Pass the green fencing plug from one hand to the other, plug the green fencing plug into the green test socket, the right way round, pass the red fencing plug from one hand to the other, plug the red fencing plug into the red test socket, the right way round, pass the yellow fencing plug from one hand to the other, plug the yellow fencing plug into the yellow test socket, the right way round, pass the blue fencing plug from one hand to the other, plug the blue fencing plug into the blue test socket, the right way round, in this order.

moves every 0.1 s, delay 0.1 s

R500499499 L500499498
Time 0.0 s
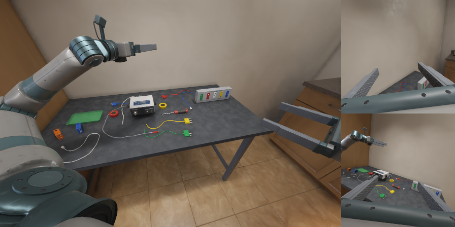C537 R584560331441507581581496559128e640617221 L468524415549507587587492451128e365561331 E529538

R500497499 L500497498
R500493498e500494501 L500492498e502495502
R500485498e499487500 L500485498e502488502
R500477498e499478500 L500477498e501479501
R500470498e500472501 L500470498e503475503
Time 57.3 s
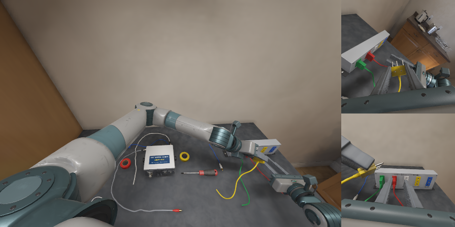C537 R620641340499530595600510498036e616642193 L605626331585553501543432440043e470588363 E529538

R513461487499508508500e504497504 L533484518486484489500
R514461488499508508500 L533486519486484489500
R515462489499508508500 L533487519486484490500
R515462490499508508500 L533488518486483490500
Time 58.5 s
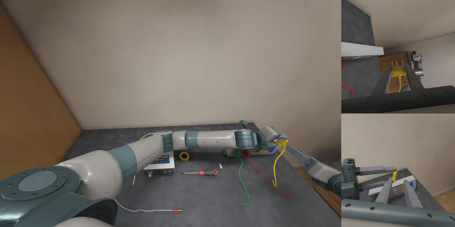C537 R634611331516536592591531472036e620639203 L635615347591532525533406499043e491613343 E529538

hold
hold
hold
hold
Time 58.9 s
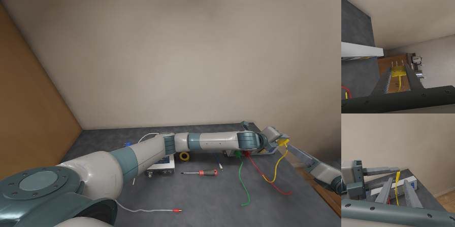C537 R633610331515535592591531474036e621638202 L636615348591531527533405500043e492614342 E529538

hold
R498498500 L498498500
hold
hold
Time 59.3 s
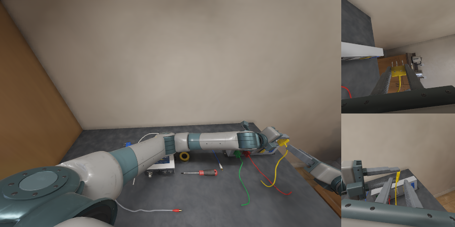C537 R633610331514535592591532474036e621638202 L636615348591531527533406500043e492614342 E529538

hold
hold
hold
hold
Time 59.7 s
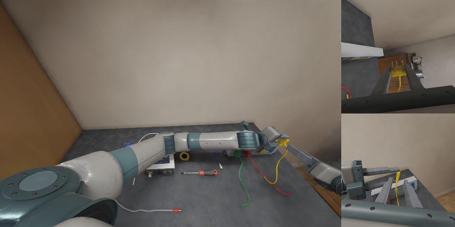C537 R633610331514535592591532474036e621638202 L636615348591531527533406500043e492614342 E529538

hold
hold
hold
hold
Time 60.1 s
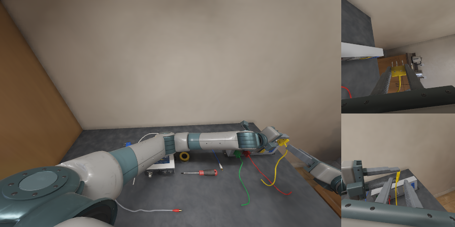C537 R633610331514535592591532474036e621638202 L636615348591531527533406500043e492614342 E529538

hold
hold
hold
hold
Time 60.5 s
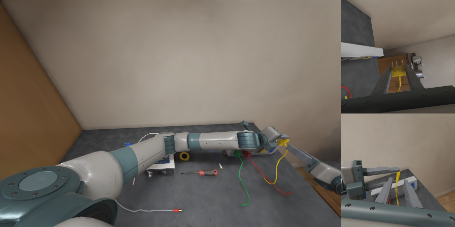C537 R633610331514535592591532474036e621638202 L636615348591531527533406500043e492614342 E529538

hold
hold
hold
hold
